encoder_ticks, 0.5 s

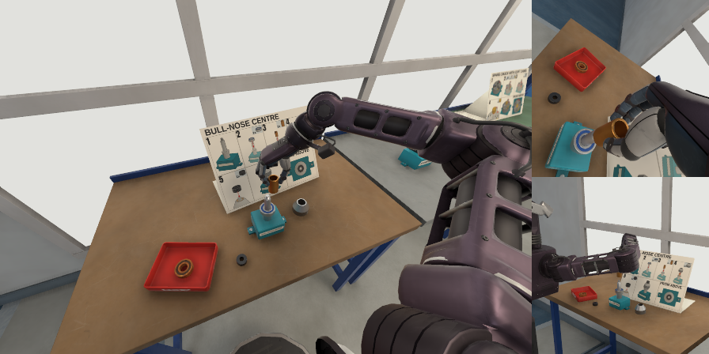R joints 115 66 -104 113 119 -61 -27, 430 -167 216, 0 0 -100, 34 94 0, 20, tips 13 22 105, 20 54 105, 5 55 105, -8 35 47, -18 35 43. Torso joints 619. Base. Camera 129 -32 526, 69 -26 -67, -36 -93 0
3355,2794,870,3337,3398,1355,1746,20,13,22,105,20,54,105,5,55,105,-8,35,47,-18,35,43,619,0,0,2048

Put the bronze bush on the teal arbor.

3325,2768,866,3335,3373,1394,1757,5,14,37,101,19,48,103,5,47,103,-8,36,47,-18,35,43,619,0,0,2048
